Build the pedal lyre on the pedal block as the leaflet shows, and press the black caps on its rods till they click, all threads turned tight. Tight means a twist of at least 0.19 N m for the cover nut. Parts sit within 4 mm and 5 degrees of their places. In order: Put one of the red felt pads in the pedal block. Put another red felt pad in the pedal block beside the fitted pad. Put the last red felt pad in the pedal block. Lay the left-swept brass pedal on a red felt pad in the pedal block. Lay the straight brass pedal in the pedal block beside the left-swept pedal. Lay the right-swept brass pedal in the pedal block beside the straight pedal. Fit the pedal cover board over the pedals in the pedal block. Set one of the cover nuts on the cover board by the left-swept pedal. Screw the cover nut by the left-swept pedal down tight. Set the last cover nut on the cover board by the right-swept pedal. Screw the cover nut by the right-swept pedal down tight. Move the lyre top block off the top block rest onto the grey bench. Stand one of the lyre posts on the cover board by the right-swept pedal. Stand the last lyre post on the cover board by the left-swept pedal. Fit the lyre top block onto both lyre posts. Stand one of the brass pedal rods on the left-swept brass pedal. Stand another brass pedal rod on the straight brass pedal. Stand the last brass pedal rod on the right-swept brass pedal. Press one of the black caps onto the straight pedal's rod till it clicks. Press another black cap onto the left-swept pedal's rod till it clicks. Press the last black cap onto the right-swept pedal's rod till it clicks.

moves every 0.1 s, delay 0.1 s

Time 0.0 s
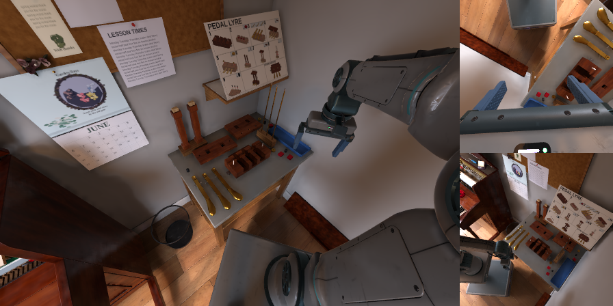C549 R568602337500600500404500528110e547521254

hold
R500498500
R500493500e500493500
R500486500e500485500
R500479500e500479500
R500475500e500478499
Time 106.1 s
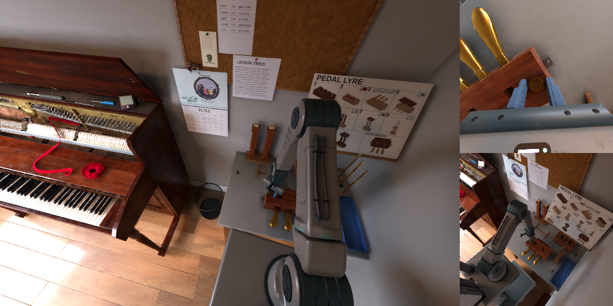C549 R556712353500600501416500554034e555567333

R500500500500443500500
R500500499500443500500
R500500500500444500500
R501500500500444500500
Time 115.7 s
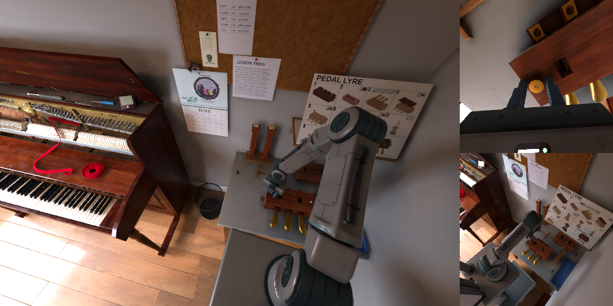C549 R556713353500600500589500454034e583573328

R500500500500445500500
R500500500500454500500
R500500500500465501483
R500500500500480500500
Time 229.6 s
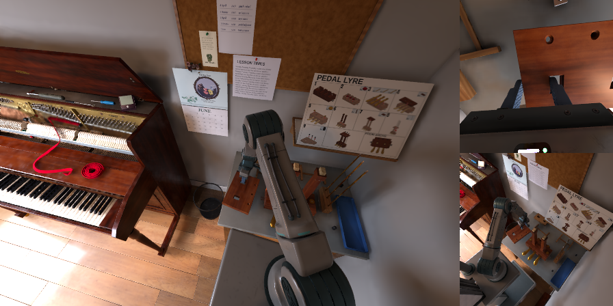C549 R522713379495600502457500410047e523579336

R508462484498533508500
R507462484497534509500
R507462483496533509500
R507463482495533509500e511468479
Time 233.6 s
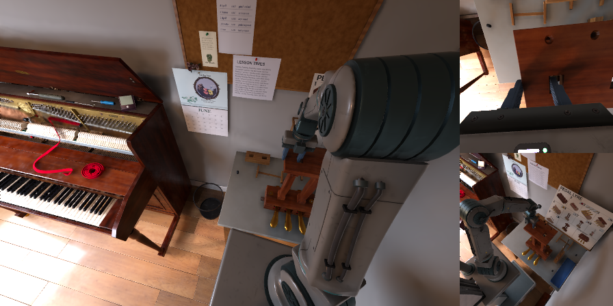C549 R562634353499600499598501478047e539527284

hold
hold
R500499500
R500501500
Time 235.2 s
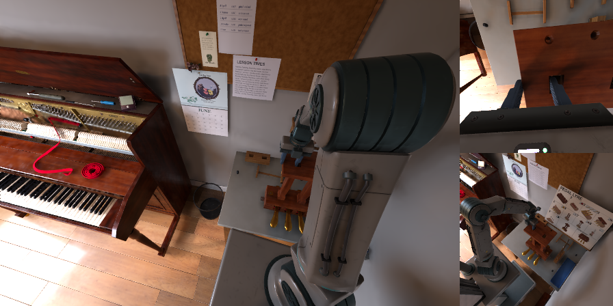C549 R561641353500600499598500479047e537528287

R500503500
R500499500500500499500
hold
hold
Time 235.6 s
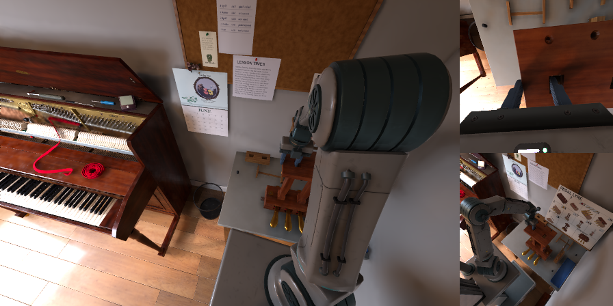C549 R561641353501600500598499479047e537528287

hold
hold
hold
R500500500500500500510
R500500500500500501509
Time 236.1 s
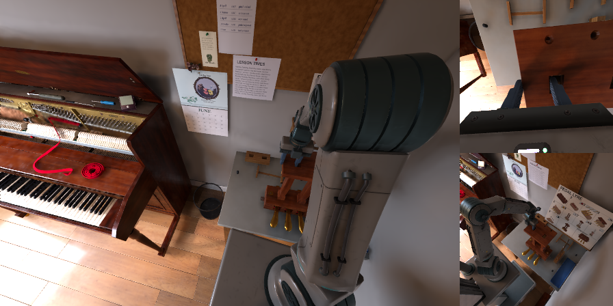C549 R561641353500600500598500478047e537528287

R500500500500500500500
hold
hold
hold
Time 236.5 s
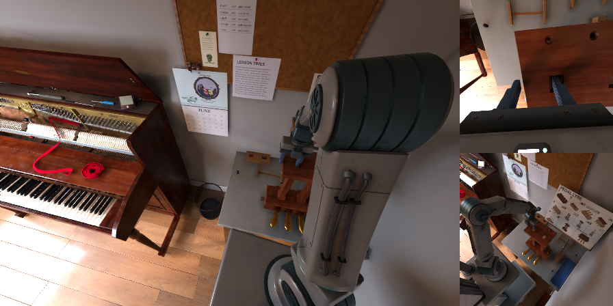C549 R561641353500600500598500478056e538528287

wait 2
R500492500
R502482500
R508475498500499500500
R517476496500497501494
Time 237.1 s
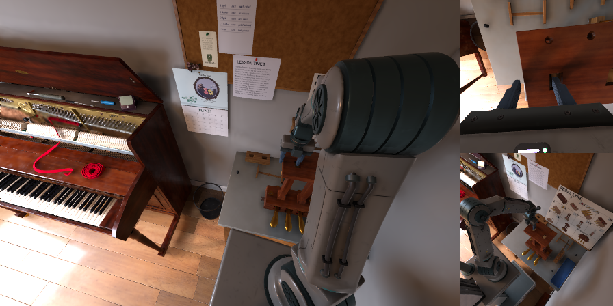C549 R562636353500600500598500478056e539527284

R533484495500494501500
R547494493500492501496
R554500491500491501500
R555502491500492500494
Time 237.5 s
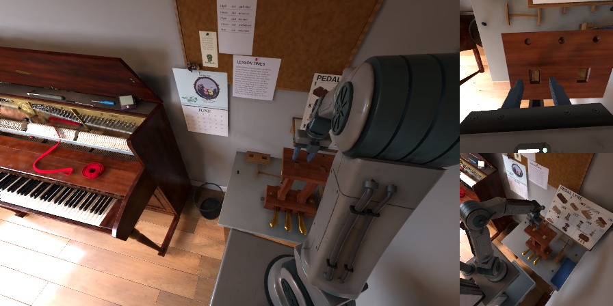C549 R576631350499600500599501487046e544526284

R554501490500494500500
R554499490500496500495
R554495489500497500500
R554493489500497499495
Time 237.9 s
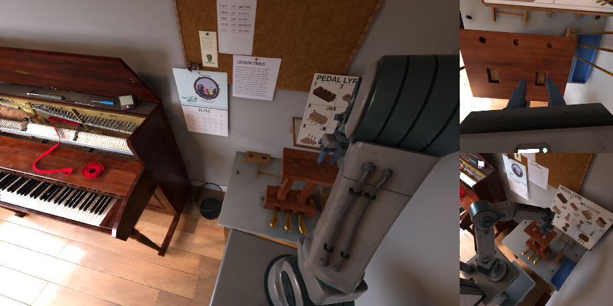C549 R596631347498600500600502495035e549528288

R553491489500497499500
R553491490501497499500
R552493490501496500500
R548496490500496500500
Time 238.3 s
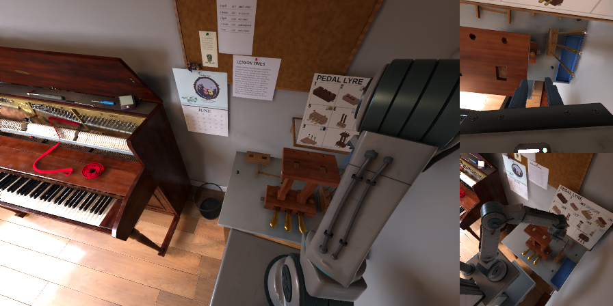C549 R621627342499600500600501500030e560532294

R536503493500497499500
R521508496500498499500
R508507498
hold
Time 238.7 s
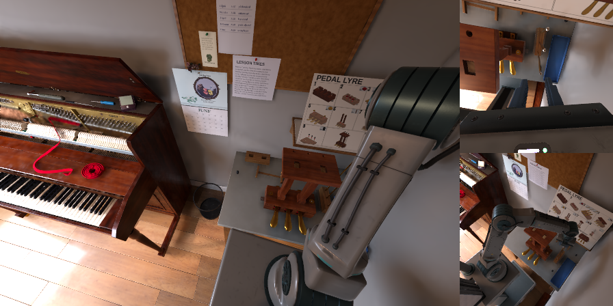C549 R634629340499600500600501504030e566535297

R500500500
hold
R500501501
R501507502
R502513503
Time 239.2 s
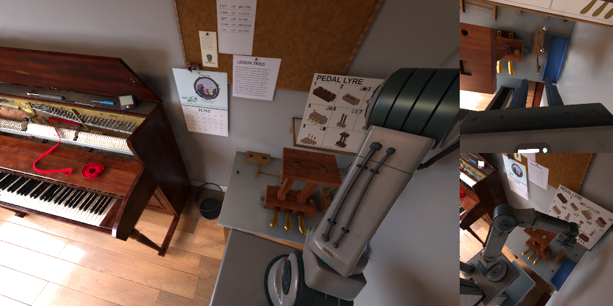C549 R634629340500600500600500504030e566535298

R502519504
R502522503
R501522501
R501520500
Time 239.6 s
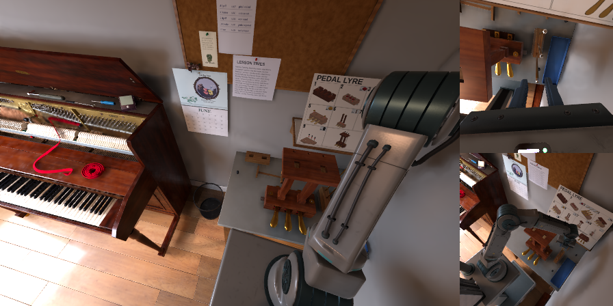C549 R635636341500600500600500504030e568538301

R500515501
R500511500
R500506500
hold
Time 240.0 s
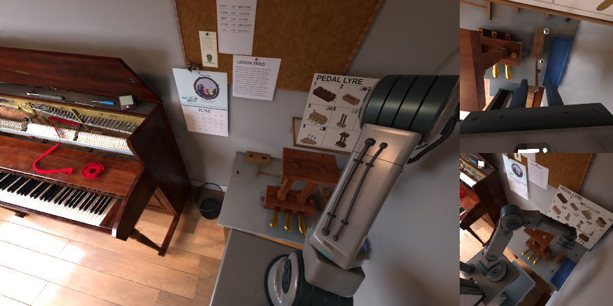C549 R635643341500600500600500504030e569540304

hold
hold
R499500500499500500470
hold
R500500500
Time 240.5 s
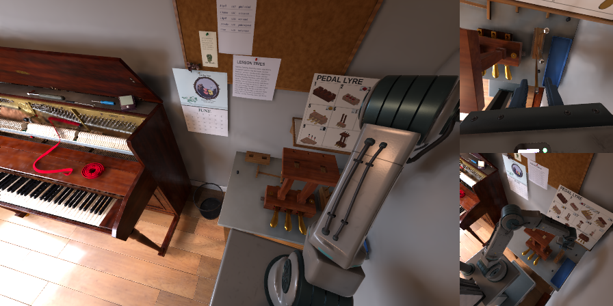C549 R635644341500600499600500504009e569540304

hold
hold
hold
R500492500
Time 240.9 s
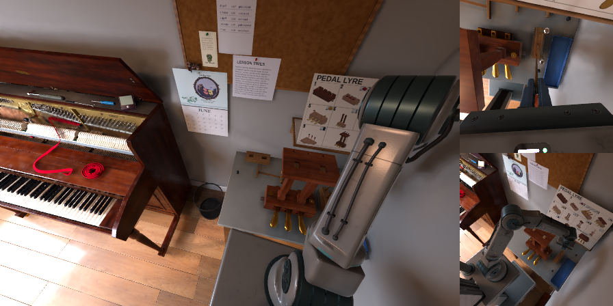C549 R635644341500600499600500504005e569540304

R500483500
R500475500
R499471500
R498468501500499500500
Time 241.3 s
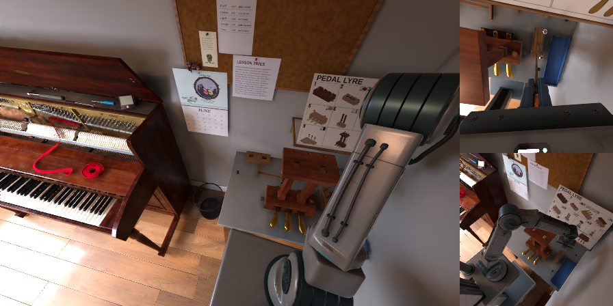C549 R635635341500600499600500504005e567538301

R495466503500498499500
R488461507500497499500
R480456510499495498500
R475453512498494497500
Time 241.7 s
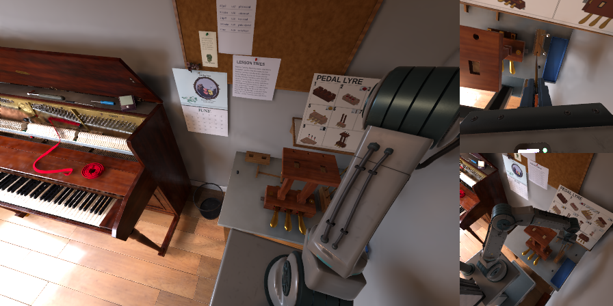C549 R632621343501600499600499508005e564534297

R473453512498493497500
R472453512498493497500
R472453511498493496500
R472453511498492494500
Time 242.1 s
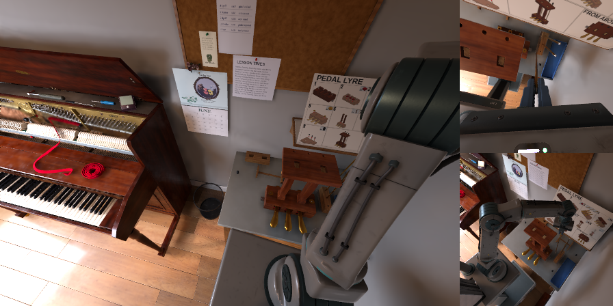C549 R620602348506600496598495517005e556529290

R473453510498492493500
R473452509498492493500
R474451508498492492500
R474451507498491491500
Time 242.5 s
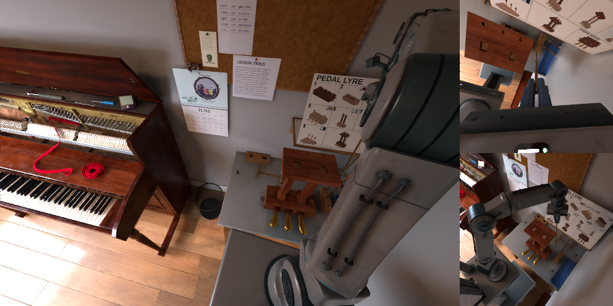C549 R609582352517598494595486529005e551526283

R474451506498491490500
R473452506498491491500
R471453507498491494500
R466458511499491500500
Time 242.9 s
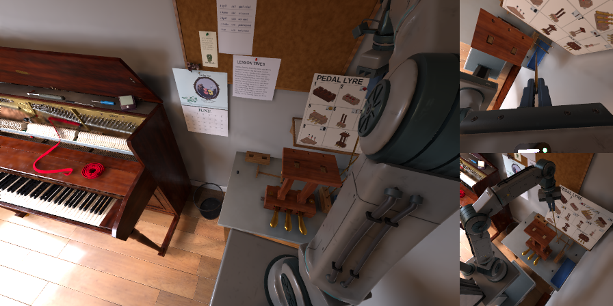C549 R598562354530595494588475541005e547525278

R463464515500492506500
R462474518501493512500
R465484519502494516500
R471492517502495516500
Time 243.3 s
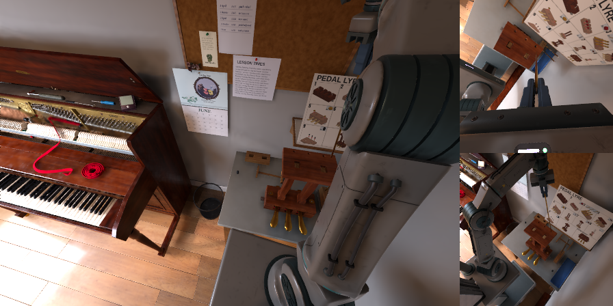C549 R582548360520598498585484550005e545526284

R477498514501496514500
R484502510501498511500
R491505507501499507500
R496503502
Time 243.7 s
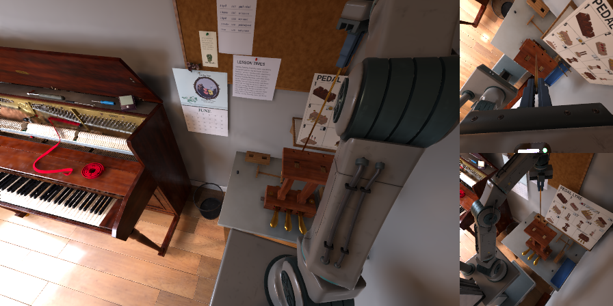C549 R574548365502600500584499554005e547529291

R498501500500500501500
hold
hold
R501500500
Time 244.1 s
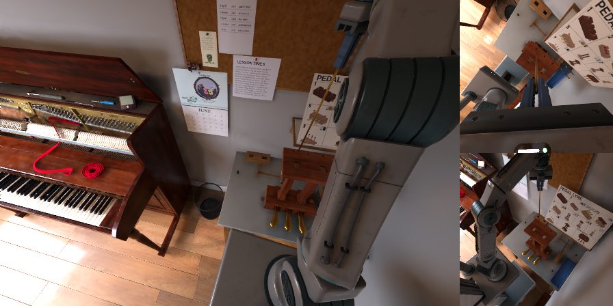C549 R573548366500600500584500554005e548530291

hold
R499501502
R498503506
R497505509
R497505509
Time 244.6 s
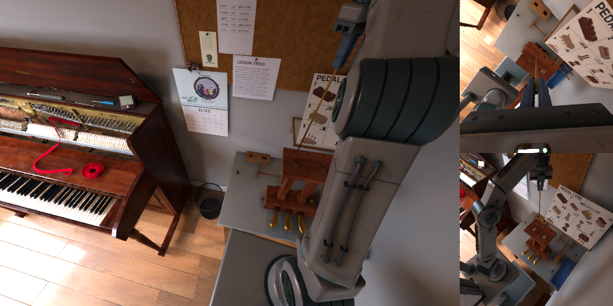C549 R572549367500600500584500554005e547530292

R497504507
hold
hold
hold
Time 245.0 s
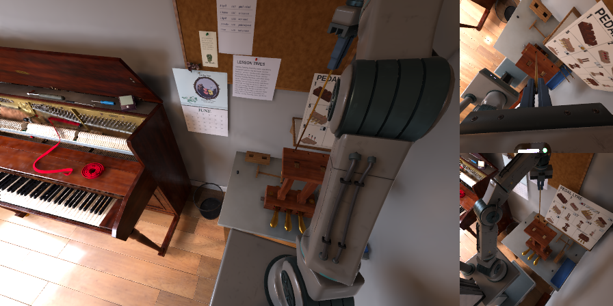C549 R571551369500600500584500554005e547531294

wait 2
R500501500
R500503500
R500505500
R500505500
R500505499
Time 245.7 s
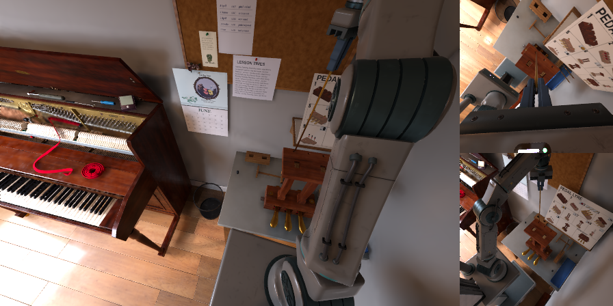C549 R571552370500600500584500554005e547531294

R501505499
R501504500
hold
R500500500
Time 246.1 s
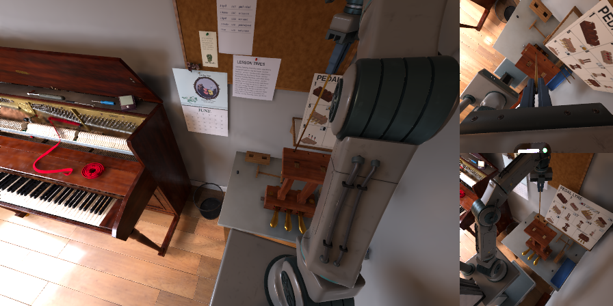C549 R572554369500600500584500554005e547530292

hold
hold
hold
R500509500
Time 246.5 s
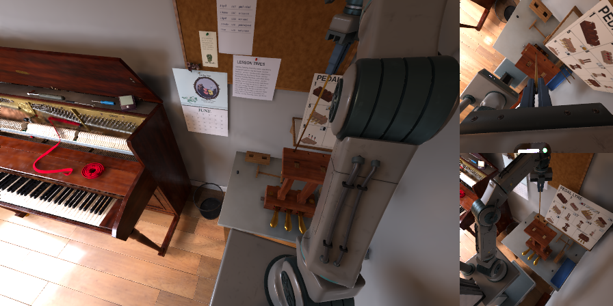C549 R571554369500600500584500554005e547530292

R500520500
R500533500
R500543499
R500551499
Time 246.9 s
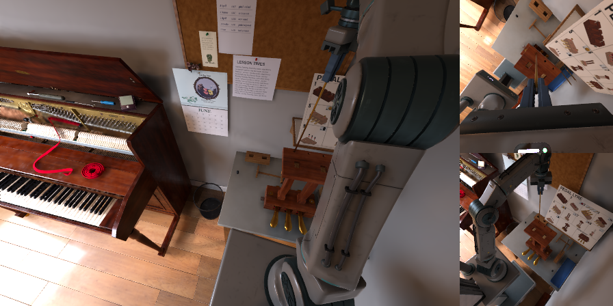C549 R571562370500600500584500554005e546529289

R499552499
R500552499
R500552499
R500551499
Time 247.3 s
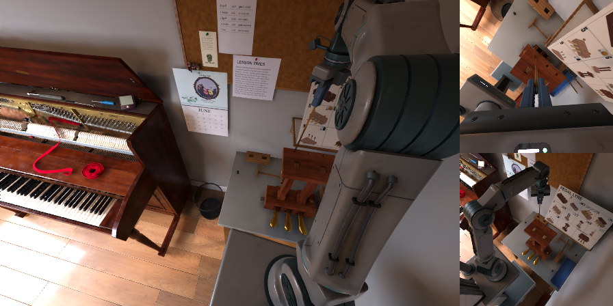C549 R571583369500600500584500554005e545527285

R500547500
R500536500
R500523500
R500511499
